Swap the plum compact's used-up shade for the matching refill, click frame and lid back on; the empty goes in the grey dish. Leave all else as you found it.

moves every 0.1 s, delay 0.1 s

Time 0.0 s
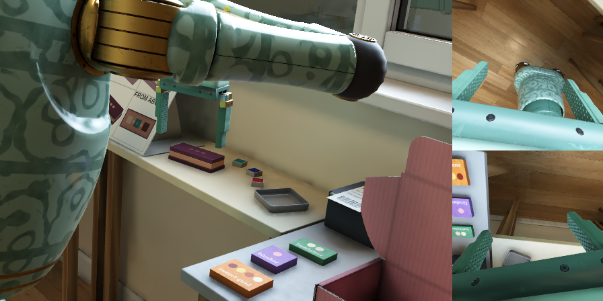C518 R490586521500600500412500548110e547539477 L420580587500600500588500453110e348536583

hold
B501501499
B504503497
R500500500 L500500500 B508505495
B511507492
B514509489
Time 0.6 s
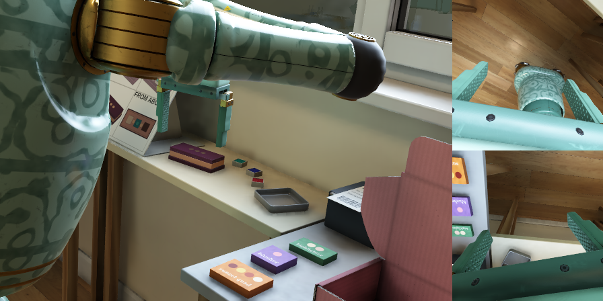C518 R491586523500600500413500549110e547540478 L422580591500600500587500451110e350536587

B518512487
B520513485
B522514484
B523515483
B524516483
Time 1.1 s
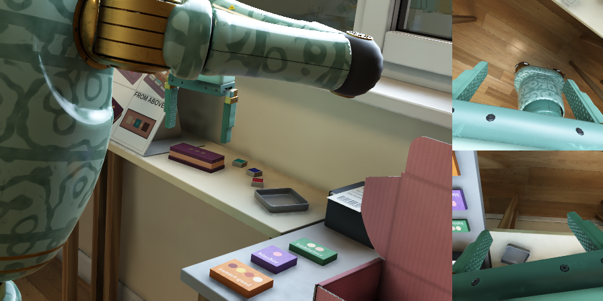C518 R493586530500600500415500553110e547540482 L428580601500600500585500447110e355536600

R499499500 B524515483
B523514484
L500499499 B521513485
B518512487
B515510489
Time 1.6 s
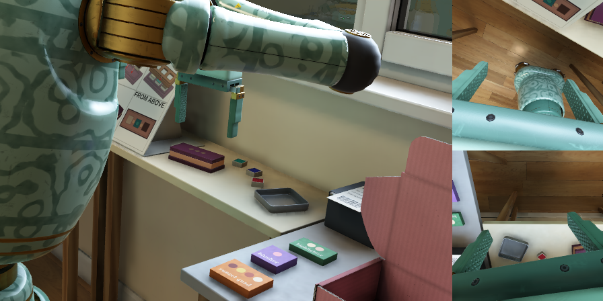C518 R497586540500600500419500559110e548539489 L436580615500600500581500442110e364536620

B512508491
B508505494
B504503497
hold
hold
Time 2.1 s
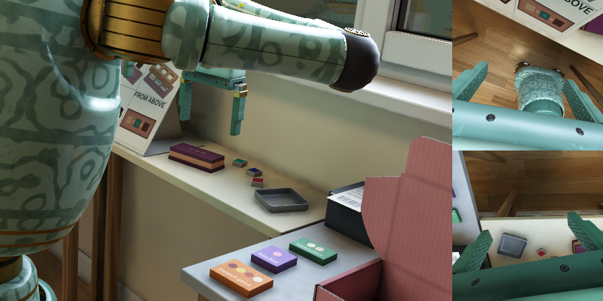C518 R498586543500600500420500560110e548539491 L439580619500600500580500440110e367536625

hold
R500500501500501500466 L501500499500501500462
R500502505500504503500 L506503498500505500500
R500506512500509506500 L514507497500511500500
R502511523499518511500 L528513495500522500500
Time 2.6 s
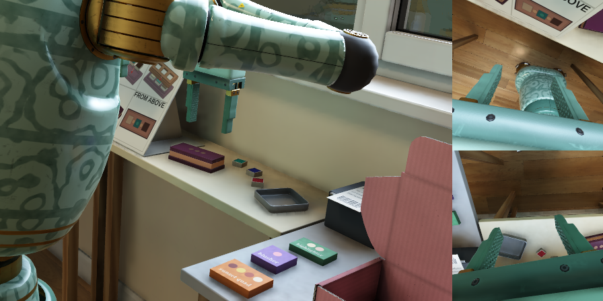C518 R498588545495600500424497565076e548542491 L442582618500600500575500434072e370537625

R502515533499525516500 L539518492500531500500
R503518539499529519500 L545521491501536500500
R503518541499531520500 L546522490501537499500e546529488
R503518544499532521500 L548523489500538499500e548531483
R504518545499532520500 L548524490500538499500
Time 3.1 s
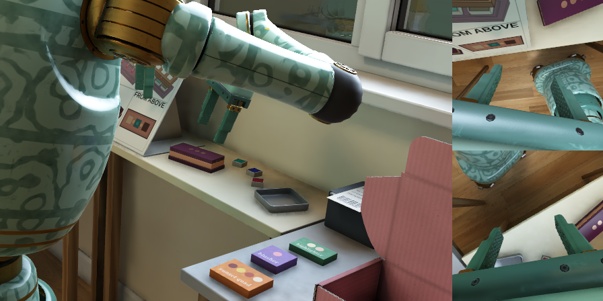C518 R499596563467594505465483592076e544553494 L462591615500600499528500404072e388547623

R504518545499532520500 L548523490501539499500
R505518544500532520500e480534508 L547522490501538499500
R505518545500533520500e477535509 L547522490501537499500
R506517545499532519500 L543521491501534499500
R506516544499531519500 L532516493501526499500
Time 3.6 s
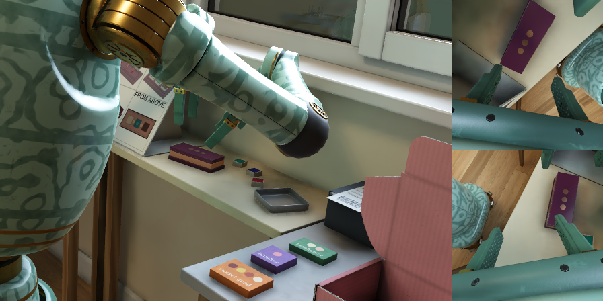C518 R501607590443576531534488593076e532573501 L490605609499600499455499411072e418560606

R506515541500529518500 L521509495501517499500
R505511531500522513500 L510504498501508499500
R503507520500515508500
R501503510500508504500
hold
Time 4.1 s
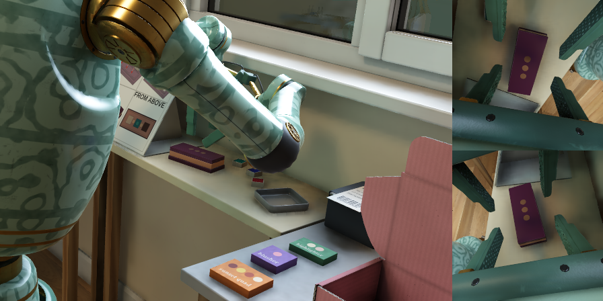C518 R503613603442565549565500576076e525580505 L495608608499600500441499419072e424560601

hold
R500499500
R500500500 L500500499
R499504500501499499500 L500506500
R497511501501498499500 L500513500
R495521502500496500500 L500523501500500499500
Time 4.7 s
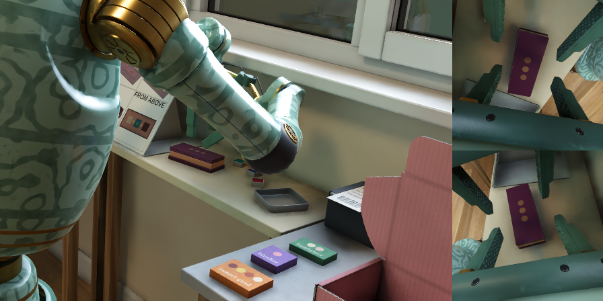C518 R503615604442564550565499576076e523581506 L495611608499600500441500419072e423561601

R494529502500495500500 L500531501
R495528501500496499500 L499531501
R498523500500498499500 L500524500
R499514500 L500514500
R499508500 L500507500
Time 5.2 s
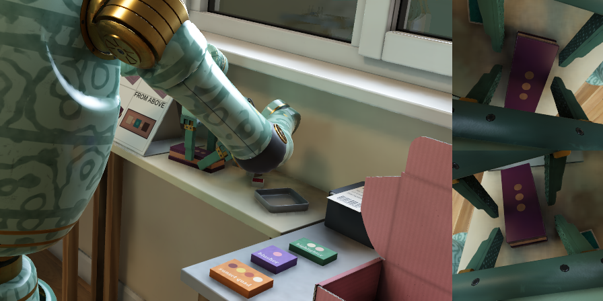C518 R501628605439565546560499580076e519582509 L496624609500600500441500419072e424566597

L500502499
R499501500500500500500
hold
R499501500500500500460 L499500500500500500460
R499501500500500500460 L499500500500500500460
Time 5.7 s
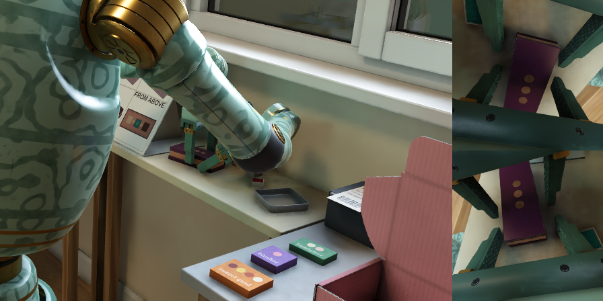C518 R501628605439564546560500580065e519582510 L496625609500600500441500419060e423567597

R500500500501500499460 L500499500500501500460
R501500501501500499490 L500499499500501500490
R501500501501500499490 L500499499500500500490
R500500501501500499490 L500499499500500500490
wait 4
R500503500 L499498500
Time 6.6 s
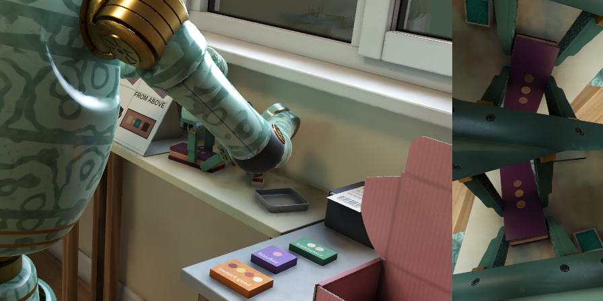C518 R501628605439564546560499580053e519582510 L496625609501600501441501419049e423567597

R501505501 L499496500
R501507501 L499496499
R501509501500501499500 L500496499
L500494500
L500492500
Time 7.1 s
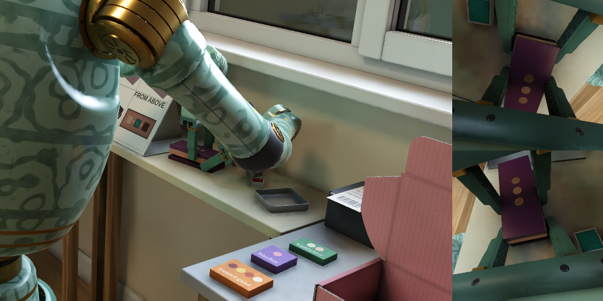C518 R501628605438563546559501580053e519582510 L495623609501600501441501419049e423566598

L500489500
L500484499
R501505500 L497475498
R500501500500501498519 L492468495
L480469488
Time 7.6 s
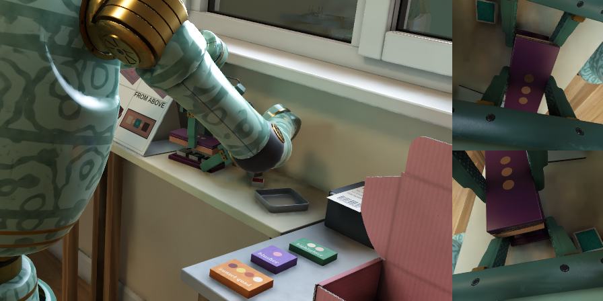C518 R501628605438564546560500580065e519582510 L494612608501600501441501419049e421564602

R499500500 L469474481
L457482479
L451488482
R499496500501501499500e498504497 L448493487
R499491500500502499500 L450495493
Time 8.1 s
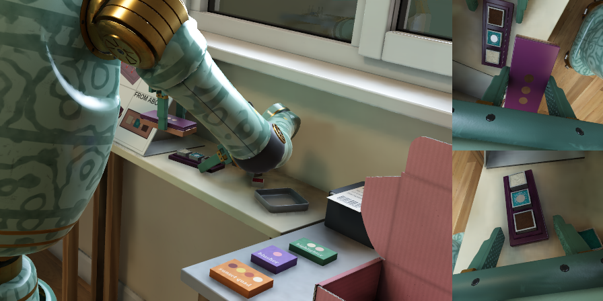C518 R501628605439564547561499580072e519583509 L472603598502600501441502419049e402564613

R497484501499504498500 L461497497
R495479503496505495488 L474498498
R489481507491502489500 L487500499
R485483511486499483500
R482487513483497480500 L499500500
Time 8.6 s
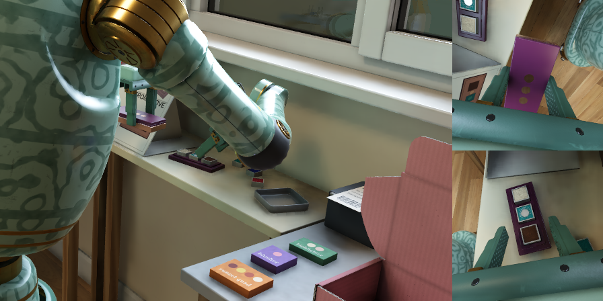C518 R496619608452578540564499577060e521578513 L460603597500600500441500419049e392562617

R483490512482497479500
R488492509486498483500
R493494506491498489500
R497497502
hold
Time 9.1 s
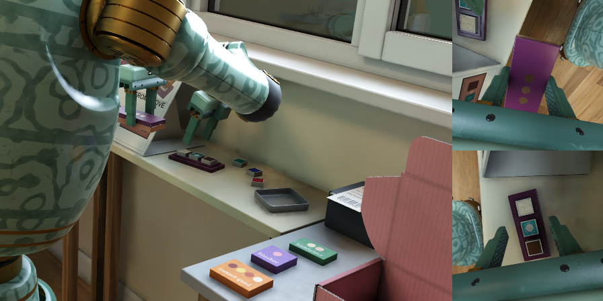C518 R491615612473594521560499580060e517564529 L461603597500600500441500419049e392562617

R499499499500500500500
hold
R500501500500500500476
R501506499
R501512498500499500500
R502518498
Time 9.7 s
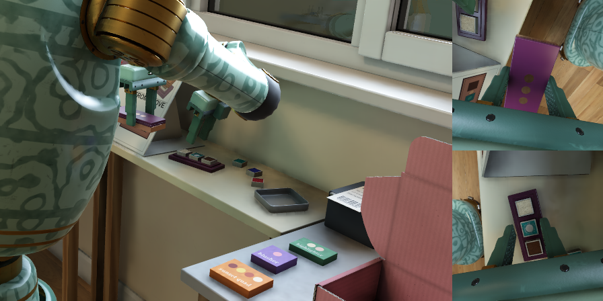C518 R491617612473594521560499580036e517565529 L461603597500600500441500419049e392562617

R502522498500499500500e492511499
R501516499e493509500
R500509499
R500503500500500500500
hold
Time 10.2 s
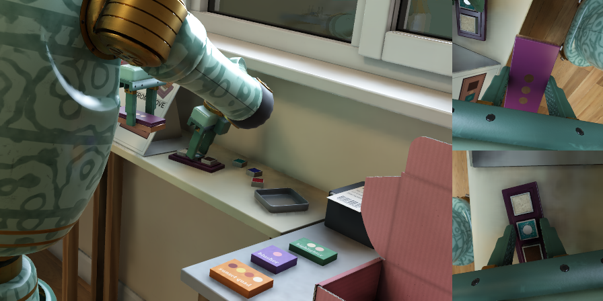C518 R492625611473594520559500581036e514569528 L461603597500600500441500419049e392562617

hold
R500499499500500500478
hold
hold
hold
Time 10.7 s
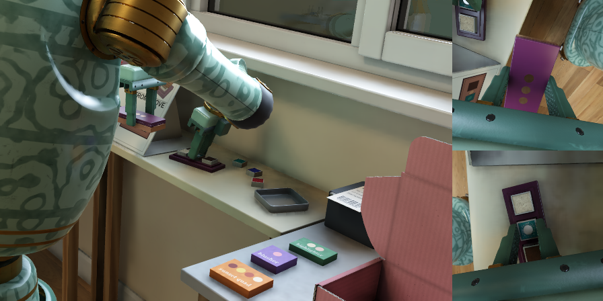C518 R492625611472594520559500581026e514569529 L461603597500600500441500419049e392562617

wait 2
R499496500
R500492499
R502484496500502500500
R506479492500504500500
R516481482500509500500
R526488471500515500500
